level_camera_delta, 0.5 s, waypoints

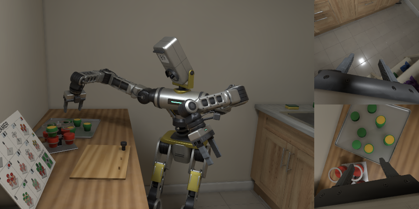R -468 422 1493, -26 91 32, 78 0 62, 74. L 230 428 927, 49 81 -32, -55 0 -83, 72. Base. Camera 607, 1 24 97, 100 -4 0

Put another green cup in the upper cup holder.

R536537620495515495500 L500500500500500500500 B500500500
